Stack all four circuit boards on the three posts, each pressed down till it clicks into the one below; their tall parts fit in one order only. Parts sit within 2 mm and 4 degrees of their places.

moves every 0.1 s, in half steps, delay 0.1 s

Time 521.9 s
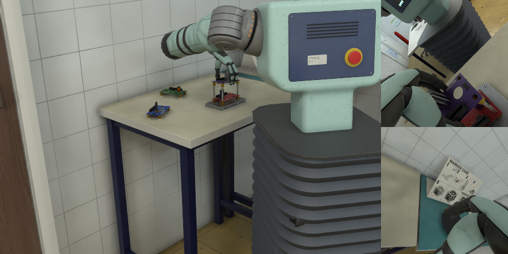C521 R595553675500600500487500599080t513490603i518589604m503590605e672510638 L527615673502600496429504570052t513493605i520429605m505428605e483571628

Lt500496500i499502500
hold
hold
L501502498502500499500
L501510498504500499500
L499518496506500498500
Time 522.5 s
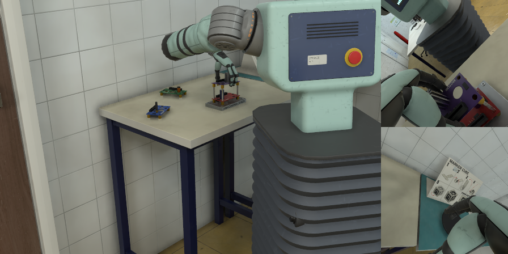C521 R595553675500600500487500599080t513490603i518589604m503590605e672510638 L527617673502600497429504570051t513493605i520429605m505428605e483573627

L501522496508500498500
L501526496510500497500
L501524496508500498500t500496500i500502500m500502500
L499520496506500498500t500497500i500502500m500503500
L501514498506500498500
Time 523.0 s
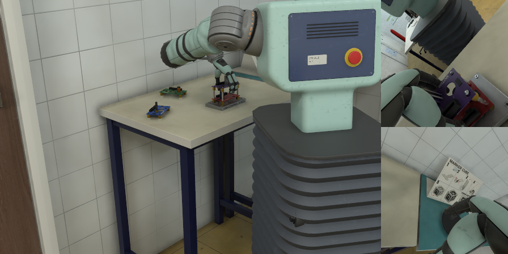C521 R595553675500600500487500599080t513490603i518589604m503590605e672510638 L526624673504600503429501571047t513490605i519431605m505429605e482578624

L501506498t500501500i501499500m500499500
Lt500507500i501493500m500493500
Lt500511500i500490500m500490501
hold
hold
